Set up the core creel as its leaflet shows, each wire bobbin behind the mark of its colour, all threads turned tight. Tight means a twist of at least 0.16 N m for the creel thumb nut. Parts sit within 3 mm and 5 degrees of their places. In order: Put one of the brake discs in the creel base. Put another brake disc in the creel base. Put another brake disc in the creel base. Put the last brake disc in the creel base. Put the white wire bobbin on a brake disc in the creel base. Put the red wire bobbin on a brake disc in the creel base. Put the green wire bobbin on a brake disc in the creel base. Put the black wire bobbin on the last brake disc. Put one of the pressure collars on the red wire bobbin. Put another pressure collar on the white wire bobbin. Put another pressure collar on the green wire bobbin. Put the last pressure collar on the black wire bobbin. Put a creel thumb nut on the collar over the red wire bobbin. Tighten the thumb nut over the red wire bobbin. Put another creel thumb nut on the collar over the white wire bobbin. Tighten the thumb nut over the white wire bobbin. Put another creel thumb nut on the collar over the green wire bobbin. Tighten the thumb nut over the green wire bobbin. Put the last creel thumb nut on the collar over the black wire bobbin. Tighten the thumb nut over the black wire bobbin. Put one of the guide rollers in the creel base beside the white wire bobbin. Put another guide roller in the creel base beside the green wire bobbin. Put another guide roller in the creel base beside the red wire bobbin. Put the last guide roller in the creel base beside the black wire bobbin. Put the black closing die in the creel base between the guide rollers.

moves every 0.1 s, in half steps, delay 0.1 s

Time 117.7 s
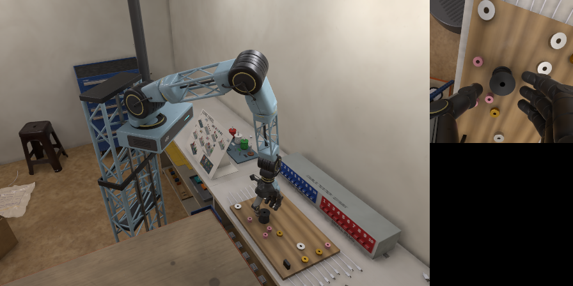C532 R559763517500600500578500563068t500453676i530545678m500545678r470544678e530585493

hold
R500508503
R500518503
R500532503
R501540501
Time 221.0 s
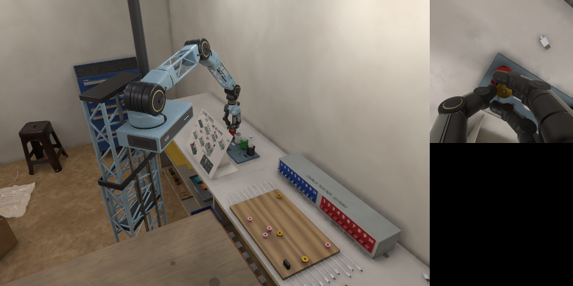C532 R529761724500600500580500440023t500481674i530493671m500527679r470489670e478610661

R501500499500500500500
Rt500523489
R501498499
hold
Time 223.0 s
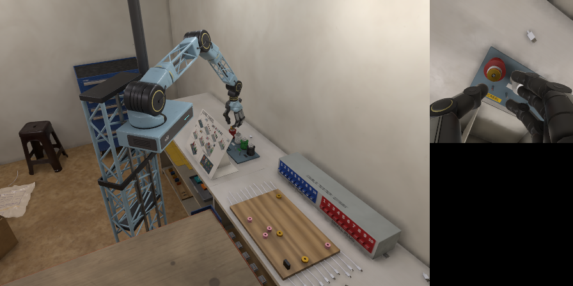C532 R533750712500600500580500440053t500464676i530528678m500540678r470525677e482593654

R539492374499492501500t500503500m500497500
R542496371499490501500m500497500
R543498373499486501500m500497500r500501500
R540498373500484500500m500497500
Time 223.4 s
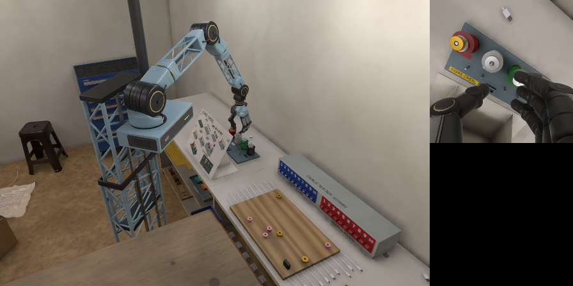C532 R542749686500600501584500446048t500466676i530531678m500537678r470530678e494583642

R539500372500482500500m500497500
R539500372500478500500m500497500
R539500372499478501500m500497500
R538500373499478501500m500497500
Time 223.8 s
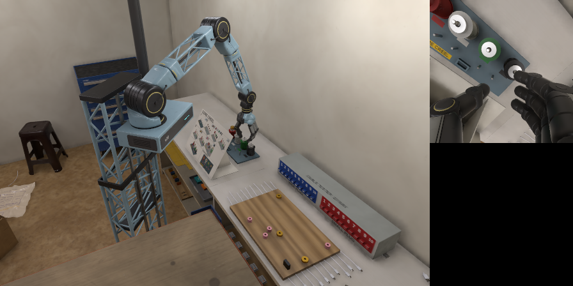C532 R551749659501600501591500459044t500467676i530531678m500534678r470531678e508576627

R536500372499478501500
R536498372500478500500
R535498370500478500500m500499500
R532500371501478501500
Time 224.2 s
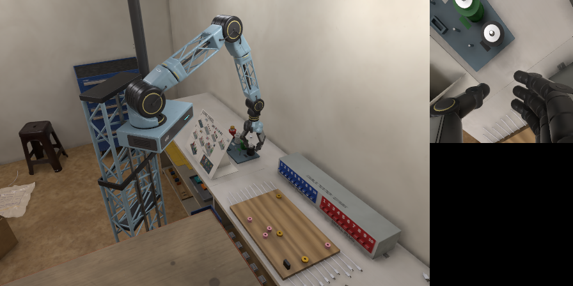C532 R558749632500600501597500474042t500467676i530531678m500532678r470531678e520573608

R532500371501478501500
R532500371500478500500
R533500369500478500500
R532500371499478501500
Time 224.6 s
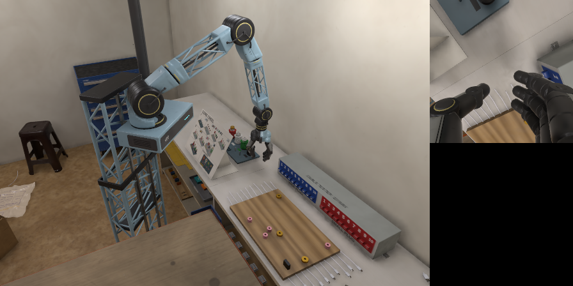C532 R565749605500600501600500491041t500467676i530531678m500531678r470531678e530571586

R532500371500478500500
R530500369500478500500
R528500369500478500500
R529500371500478500500
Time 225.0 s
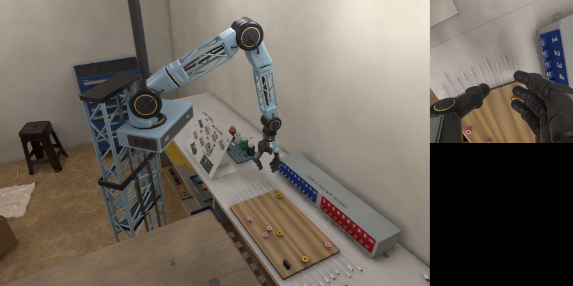C532 R572749578500600501600500507041t500467676i530531678m500531678r470531678e536571563

R529502371500478500500
R528502369500478500500
R528500369500478500500
R526500368500480500500
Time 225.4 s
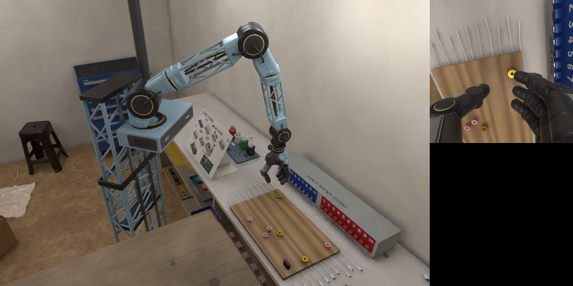C532 R578749550500600500597500524041t500467676i530531678m500531678r470531678e538573539

R525500370501480499500
R525502370501478499500
R523500368500478500500
R523500368500478500500
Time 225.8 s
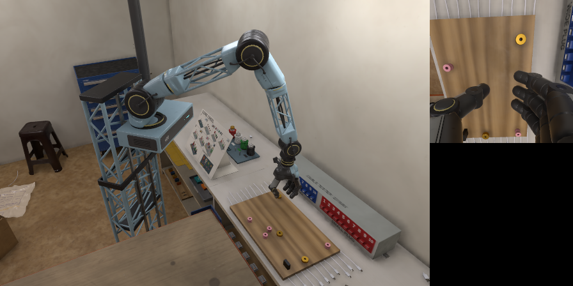C532 R584749523500600501592500539041t500467676i530531678m500531678r470531678e535576515

R522500370501478499500
R520502368501480499500
R520502368500482500500
R520504368499486499500
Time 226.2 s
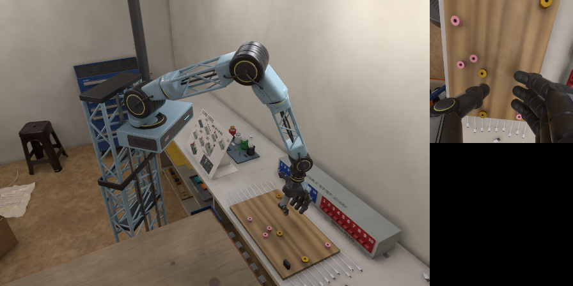C532 R588749495499600501585500552041t500467676i530531678m500531678r470531678e529582493

R519514370500488497500
R516528373501490499500
R514548387500494500500
R514568408499498499500
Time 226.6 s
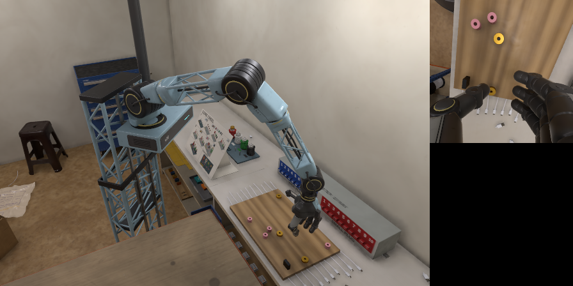C532 R592753467499600501580500560041t500467676i530531678m500531678r470531678e523595477

R511578443
R505578470
R502564489
R501542499
